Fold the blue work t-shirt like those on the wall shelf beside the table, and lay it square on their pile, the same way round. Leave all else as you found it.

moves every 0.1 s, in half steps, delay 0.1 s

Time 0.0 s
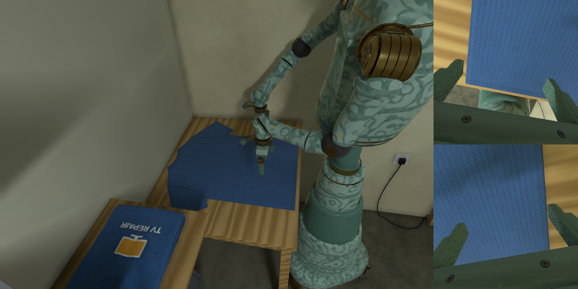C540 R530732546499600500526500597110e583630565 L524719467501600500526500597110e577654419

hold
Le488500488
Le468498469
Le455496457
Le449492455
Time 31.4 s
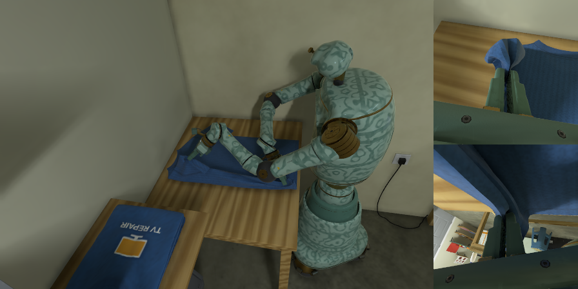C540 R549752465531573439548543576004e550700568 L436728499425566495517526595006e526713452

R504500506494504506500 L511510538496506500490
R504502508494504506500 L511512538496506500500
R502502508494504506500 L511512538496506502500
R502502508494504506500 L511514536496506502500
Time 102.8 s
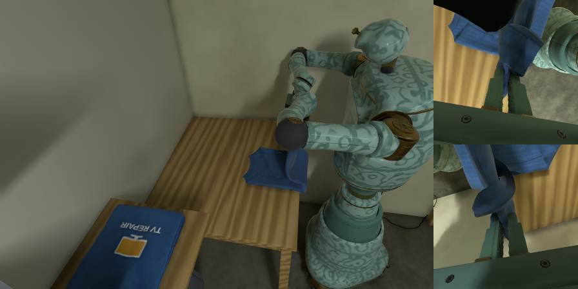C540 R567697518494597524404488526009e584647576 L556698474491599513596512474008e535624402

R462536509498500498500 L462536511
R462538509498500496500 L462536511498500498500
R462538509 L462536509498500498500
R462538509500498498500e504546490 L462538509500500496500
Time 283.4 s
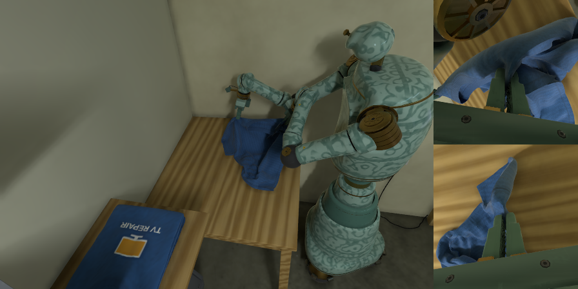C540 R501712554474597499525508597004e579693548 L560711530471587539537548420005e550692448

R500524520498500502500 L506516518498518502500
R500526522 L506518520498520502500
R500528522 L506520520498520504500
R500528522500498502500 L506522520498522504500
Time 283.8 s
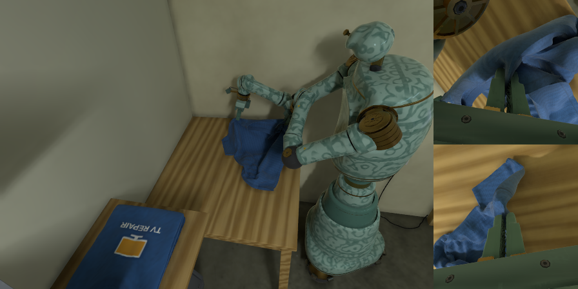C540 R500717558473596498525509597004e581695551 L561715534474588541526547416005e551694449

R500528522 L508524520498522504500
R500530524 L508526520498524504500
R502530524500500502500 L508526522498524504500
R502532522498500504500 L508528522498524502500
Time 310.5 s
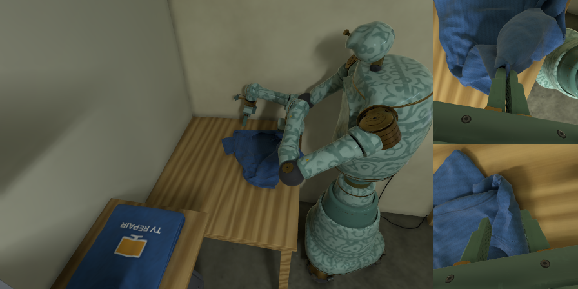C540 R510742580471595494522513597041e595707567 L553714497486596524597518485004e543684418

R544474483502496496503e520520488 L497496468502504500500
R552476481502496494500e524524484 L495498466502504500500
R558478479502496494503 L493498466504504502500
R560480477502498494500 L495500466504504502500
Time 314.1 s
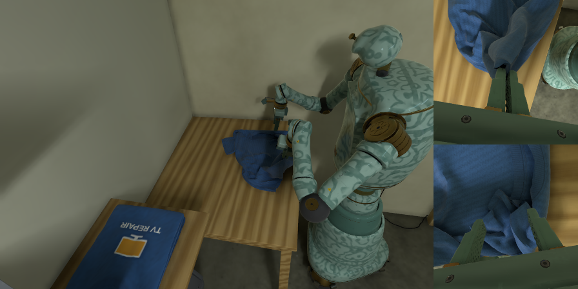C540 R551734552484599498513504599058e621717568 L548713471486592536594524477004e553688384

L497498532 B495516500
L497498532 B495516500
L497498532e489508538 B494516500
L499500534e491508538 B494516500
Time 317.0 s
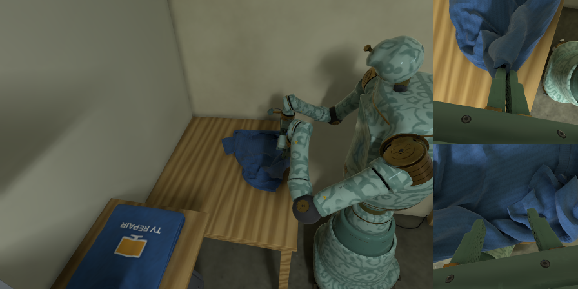C540 R555734528481598503517501599058e626717542 L548713470485592536594524477004e548690384

R516504522510510506500e526502510
R516506524510510506500e528502508
R514506524510512506500e528500510
R514506526510512506500e528494520
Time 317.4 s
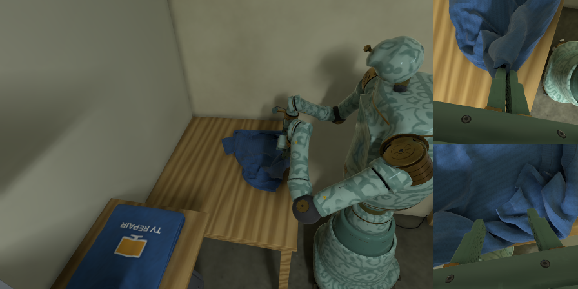C540 R558735533477597511524495597058e631717545 L548713470485592536594524477004e548690384

R514508526510510506500e528490526
R512508530510510506500e528492520
R512510530510512508500e528498510
R512512528510512506500
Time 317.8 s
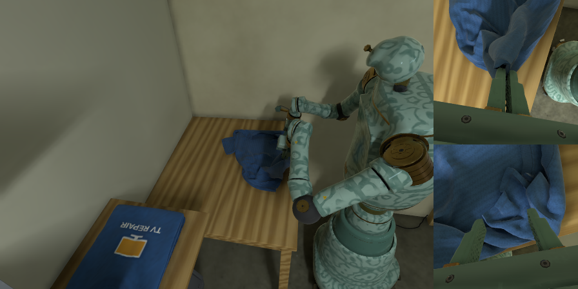C540 R561737539474594520534489594058e639716549 L548713470485592536594524477004e548690384

R510514530510510506500
R507518532510510506500
R507524532510510504500
R508526530510510504500
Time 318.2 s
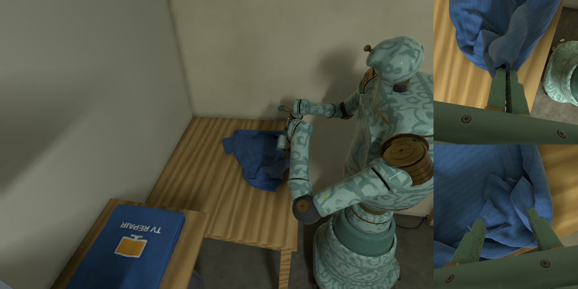C540 R562740545472592528541485590058e643716550 L548713470485592536594524477004e548690384

R506524526508508504500
R504514516
hold
hold
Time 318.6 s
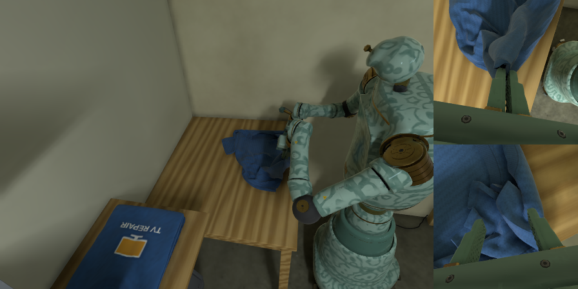C540 R563745550471589534546481587058e646715552 L548713470485592536594524477004e548690384

hold
hold
R498508502500500500497
R494516506
R492520510
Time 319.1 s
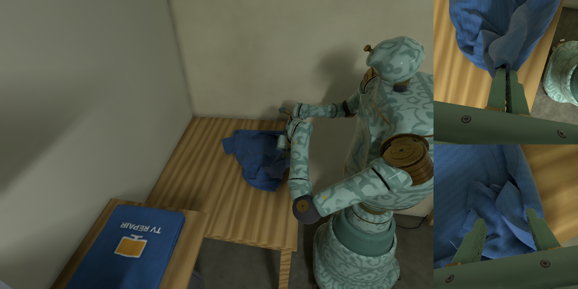C540 R563746551472589534546481587055e646715552 L548713470485592536594524477004e548690384

R492520510
R494520510
R494518510
R494518508500500500497
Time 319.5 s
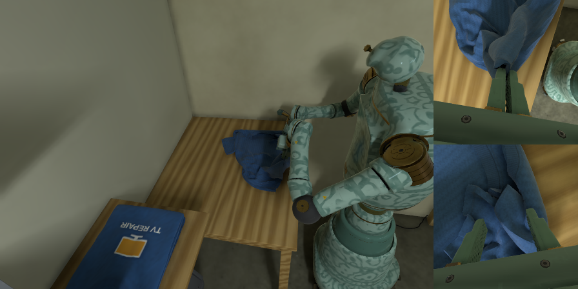C540 R561751553472590534546481587055e646714552 L548713470485592536594524477004e548690384

R492518508
R492520508
R494518508
R496510506
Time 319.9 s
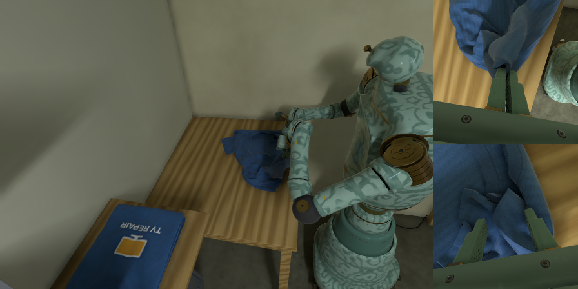C540 R559755555472590534546481587052e646714552 L548713470485592536594524477004e548690384

hold
hold
R502500498500500500490
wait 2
R500498500
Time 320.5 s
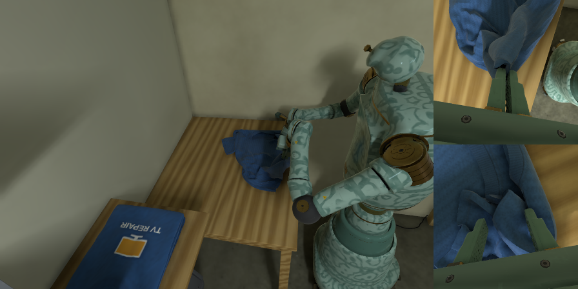C540 R559756555472590534546481587052e645714553 L548713470485592536594524477004e548690384

hold
hold
R500500500500500500489
hold
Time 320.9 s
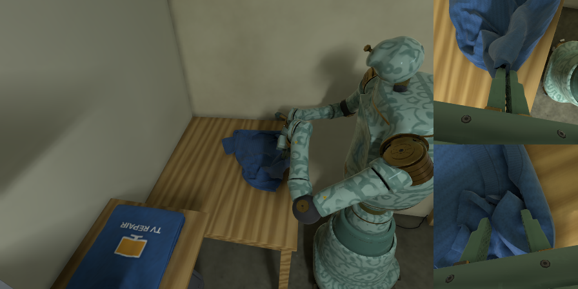C540 R559756555472590534546481587031e645714553 L548713470485592536594524477004e548690384

hold
hold
R502498500500500500490
hold
hold
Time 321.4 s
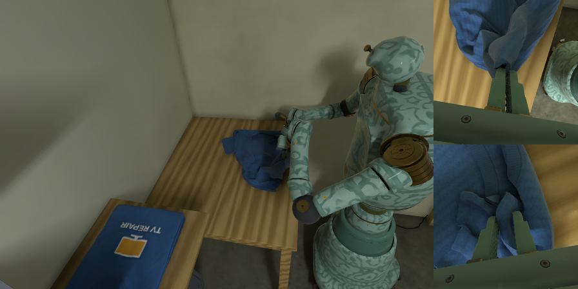C540 R559756555472590534546481587021e645714553 L548713470485592536594524477004e548690384

hold
R500500500500500500490
hold
R500498498500500500497
R500498498500500500495
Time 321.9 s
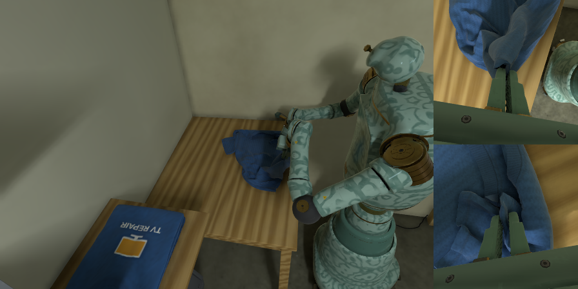C540 R559756555472590534546481587011e645714553 L548713470485592536594524477004e548690384

R500500500500500502504
R502500500
hold
hold
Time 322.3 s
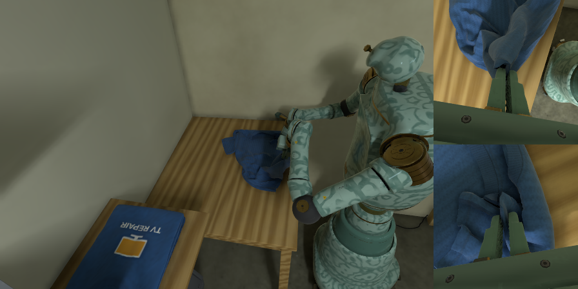C540 R559756555471589534546482587010e646714553 L548713470485592536594524477004e548690384

R500498500502500500495
R500498500500500500495
R500500500500500500500
R500500500
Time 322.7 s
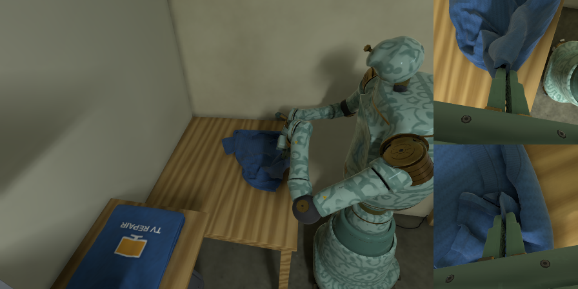C540 R559756555471589535546481587004e646714553 L548713470485592536594524477004e548690384

hold
hold
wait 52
R498488496496502504500 L492496488502500504500
R496476494492504508500 L484492476504502506500
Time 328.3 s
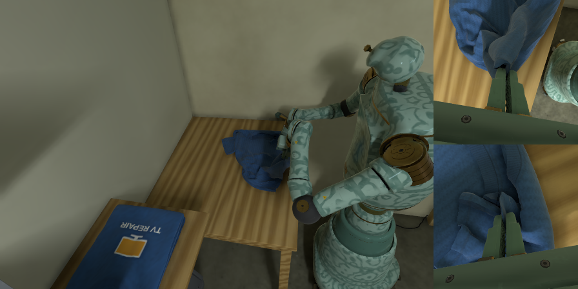C540 R559756555471589535546481587004e646714553 L548713470485592536594524477004e548690384

R494470494490506512500 L483490468504502508500
R492468492490508512500 L481490468504502508500
R492468494488508512500 L478490470504502508500
R490468494488506514500 L477490468504502508500
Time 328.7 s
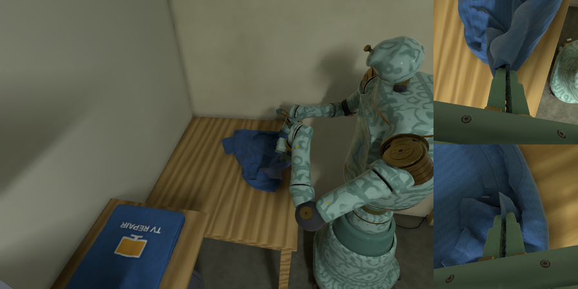C540 R558750554466589530551490586004e647714553 L544711465481590539593530477004e549690377

R490466496488506514500 L477490468504502508500
R490464494488506514500 L477488468506502510500
R488464494488508514500 L473488468506502510500e519508462
R488464496488508514500 L473488468506502510500
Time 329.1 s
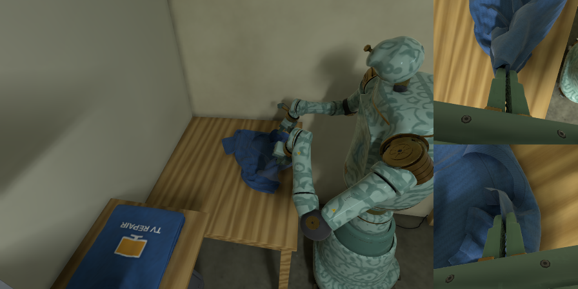C540 R556743553459588524555503583004e648713554 L539709458476587542590536477004e551690369

R486464498488508516500 L471486468504502510500
R486464498488508516500 L471486468504502510500
R486464500486508516500 L470486470506502510500
R486462502486508516500 L468486469506502510500
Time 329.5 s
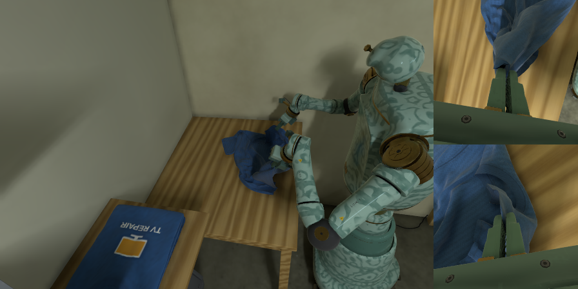C540 R553736552451585519559517579004e648713554 L532707451470584545587543477004e554690361

R484462504486510514500 L468484469504500512500
R484462504488512514500 L466484469504500512500
R482462506486512514500 L466484469504500512500
R482462506486512514500 L464484469504500512500
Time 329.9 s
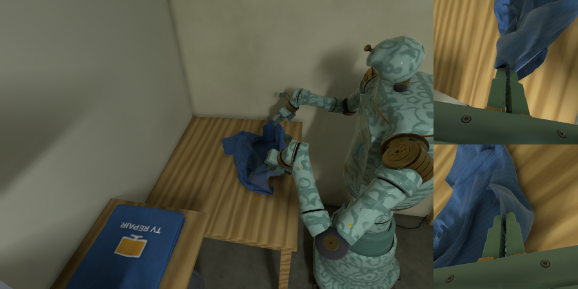C540 R550728553443581514562531572004e647713554 L525704445464580549583551478004e558690354

R480462506486512514500 L462482471502498512500
R478462508486512514500 L462482473502500512500
R476462510486512514500 L460480473504500512500e512500482
R474462508486514514500 L460480473504500512500
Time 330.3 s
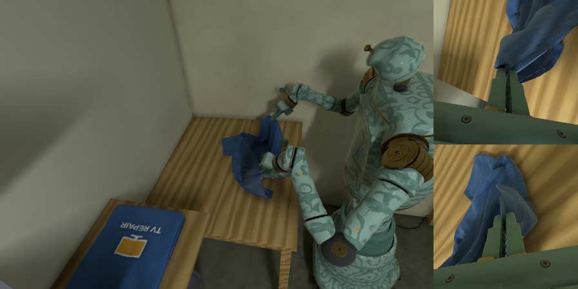C540 R545720554436576511564544563004e644713554 L517700439457575550578558479004e560688348

R474462508488514514500 L460482475504500512500
R474460510488512514500 L460482475504500512500
R474462510486512514500 L460480477504498512500
R474462510486512514500 L460480479502498512500
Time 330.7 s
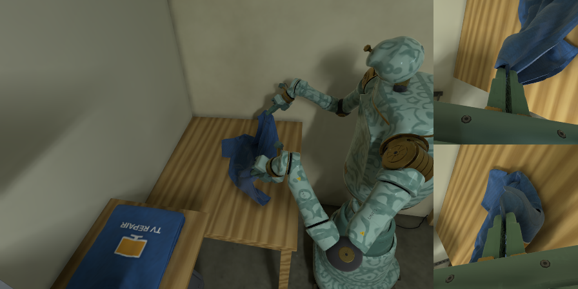C540 R540712556430571510564556552004e639713553 L509696434452570552573565480004e563688345

R472462512488512512500 L462482481502500510500
R472462512488512514500 L460480483504500512500
R472462510486512514500 L462480483504498512500
R474462510486512514500 L462480485502498512500
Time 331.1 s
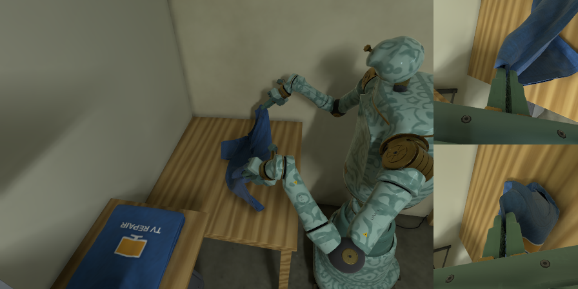C540 R534704558425565509563567540004e633713552 L500692430446565553568571482004e563687344

R472462512486510512500 L462480487502498514500
R470464512486510512500 L462480489502498514500
R470464512486510512500 L464482487502498512500
R472464512488508514500 L464480487502500512500e498506510
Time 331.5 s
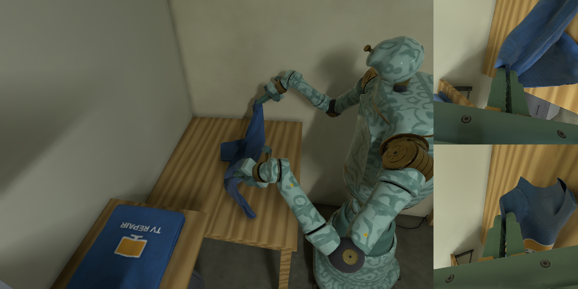C540 R527695561419559509559577526004e625711551 L491688427439558554560578484003e563687344

R472464512488508514500 L464482489502500512500
R472464514488508512500 L464484491502498512500
R470466514488508510500 L464482493504498512500
R470466514488508510500 L466482493502498510500
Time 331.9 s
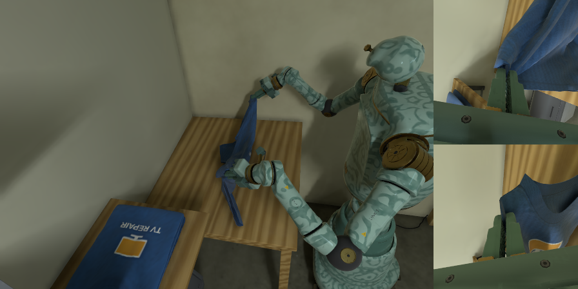C540 R521689563416553508553583516004e620709550 L484685425435553554555582485003e562688346

R472468512490508512500 L468482493502498510500
R476470512490508510500 L472484496502498510500
R486482506494506506500 L482490498
R496492502
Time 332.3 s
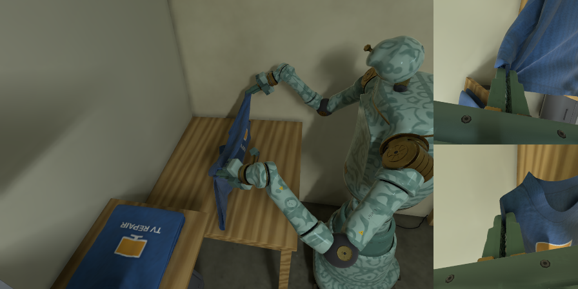C540 R515683566412548509548587506004e614707550 L477682424431548554549586487003e561688348

hold
hold
hold
hold
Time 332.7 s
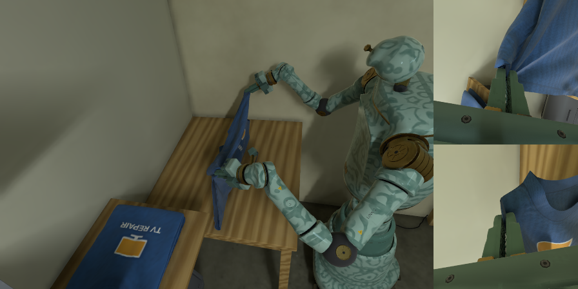C540 R514682566412547509547588505004e613707549 L476682424430547554548587487003e560688349

R502494500 L502494500
R502484500e502484504 L502482500e500474490
R502468500e508466506 L502468498e502450484
R504454500500500502500e510452506 L504454498500500502500e504436486
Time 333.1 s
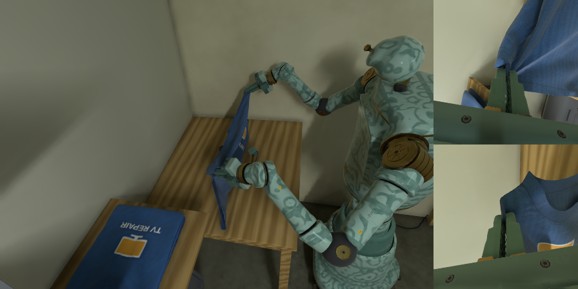C540 R514681566412547509548588505004e614706550 L476680424430547554548587487003e560686348

R504444498e506446508 L504446498e502432490
R502448500e504446508 L502446498e502436492
R500454500e504450504 L500454500e502444496
R500458500e506454502 L500460500e504450498
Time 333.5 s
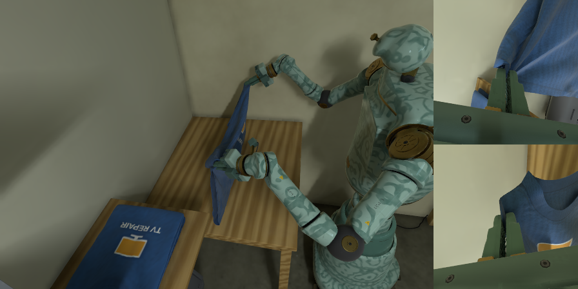C540 R514670566412546509547588505004e615695551 L476669423430546554547587487003e560673346

R502458500e506452502 L502458500e504450498
R502456500e506452502 L502454498e504448498
R502458500e504452500 L502458498e504450498
R500458500e504452500 L500458500e504450498
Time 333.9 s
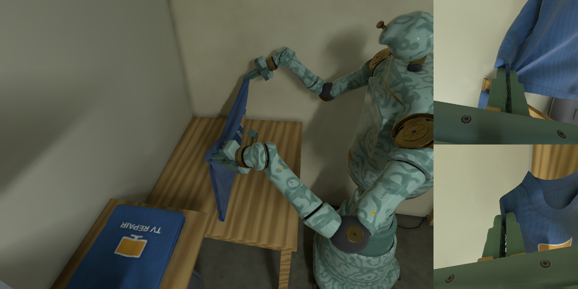C540 R514660566412546509547588505004e616682552 L476659424430546554548587487003e561659345

R500456500e504452502 L500458500e502448498
R502458500e504452502 L500456500e502448498
R502464500e508456502 L502464498e504452498
R502476500e510462500 L502476500e504458498
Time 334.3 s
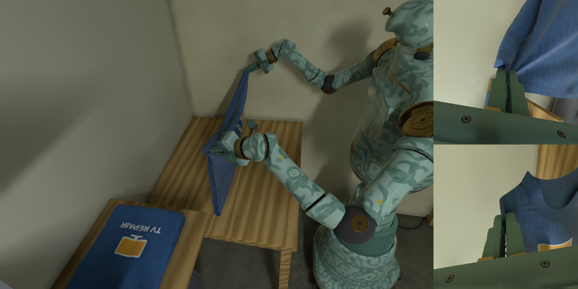C540 R514652566412546509547588505004e617674552 L476652424430546554548587487003e562651345

Re506480502 L500490500500500500500e502476498
hold
R500500500
R500494500500500500500 L500496498500500500500
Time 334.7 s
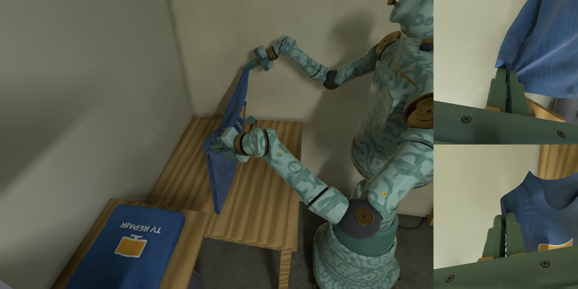C540 R514650566412547509547588505004e619670552 L476649424430547554548587487003e562645345

L502496498
hold
hold
hold
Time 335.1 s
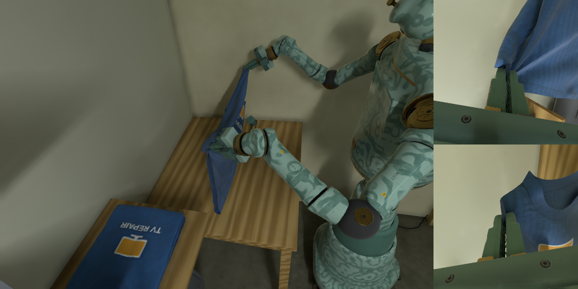C540 R514649566412547509547588505004e618670552 L476649424430547554548587487003e562645345

hold
hold
hold
hold
hold
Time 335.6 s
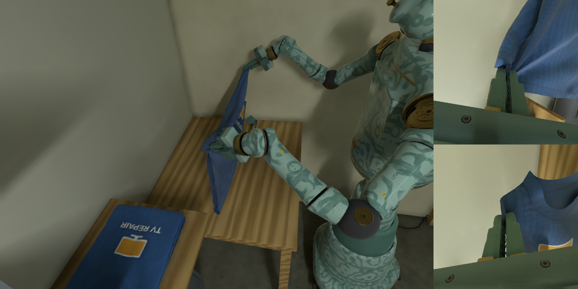C540 R514649566412547509547588505004e618670552 L476649424430547554548587487003e562645345

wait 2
B501500500
B505500500
B511500500
B516500500
R496502502 B520500501
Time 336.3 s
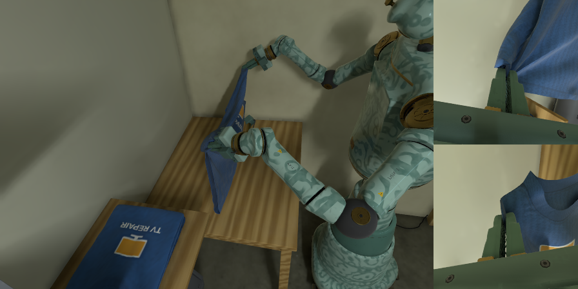C540 R512649567412547509547588505004e616670553 L474649424430547554548587487003e560645345

B523500501
B525500501
B525500500
B524500500
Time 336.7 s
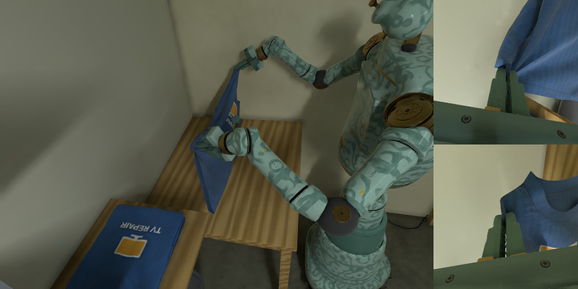C540 R502649569412547509547588505004e607670555 L464649426430547554548587487003e551645347

B521500500
B517500501
B512500500
B507500500
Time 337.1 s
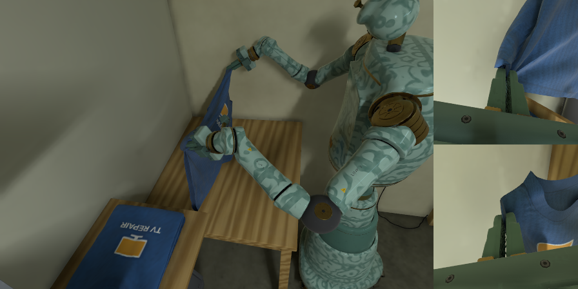C540 R493649571412547509547588505004e598670557 L455649429430547554548587487003e543645350

hold
hold
hold
hold
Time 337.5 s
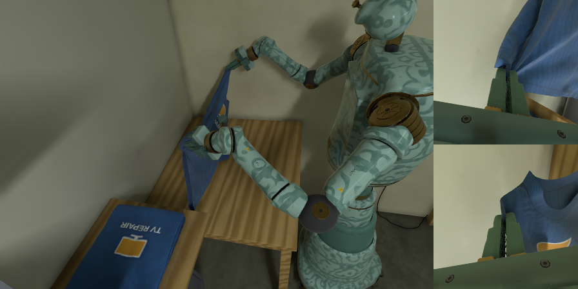C540 R492649572412547509547588505004e596670558 L455649429430547554548587487003e541645350

hold
hold
R496480510498500502500 L492480502500498504500
R488462520496502506500 L482462502500496506500
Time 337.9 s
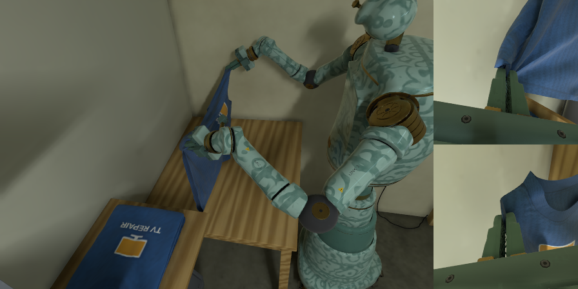C540 R492649572412547509547588505004e597670558 L454649429430547554548587487003e541645350

R482454526494502506500 L474454504500496508500
R480456524494502506500 L470456506500496508500
R478456524494502506500 L468458503500496508500
R476460524494502508500 L468460503500496508500
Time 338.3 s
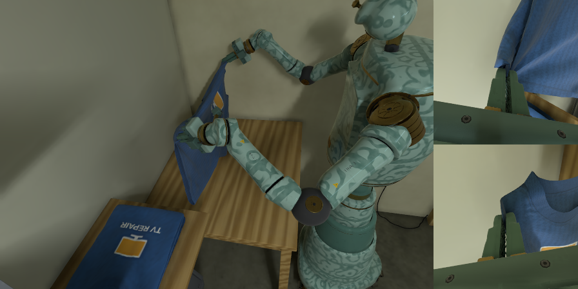C540 R487639577410543508543590500004e590663560 L448639430426543552543589488003e537642355

R474462522494502508500 L466462505500494510500
R472466522494502508500 L464466507500494510500
R468468519494502508500 L462470509500496510500
R464472517496502508500 L458472509500496508500
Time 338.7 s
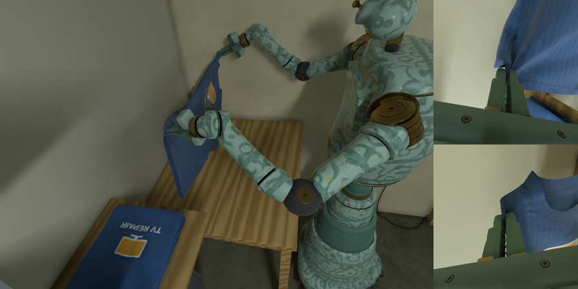C540 R482633581408539507539592496004e586658560 L441633431422539550539592490003e533641360

R456476515498502506500 L452476511500496506500
R448480515498502504500 L444478513502498506500
R440482517500500504500 L440482515
R438484517502500504500 L440486515500500504500
